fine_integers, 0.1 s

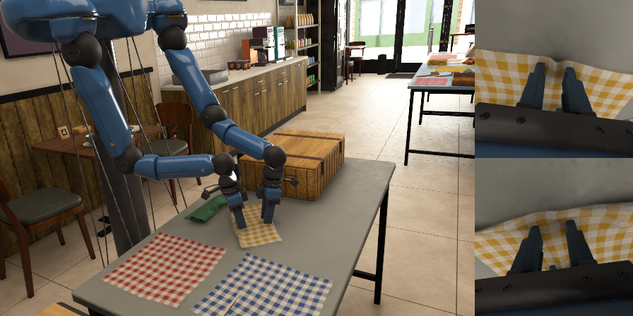R 484 -39 816, 15 12 -98, -63 77 0, 34. L 553 20 816, -14 -12 -98, 64 -77 0, 26. Base. Camera 1058 -974 1451, -49 80 -34, 87 49 -7
48408,-3944,81582,-9968,27901,932,3396,55343,2008,81560,28847,10386,-2621,2629,0,0,0

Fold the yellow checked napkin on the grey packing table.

48331,-3956,81365,-9976,27924,935,3400,55318,2048,81427,28844,10386,-2634,3527,-9,10,1
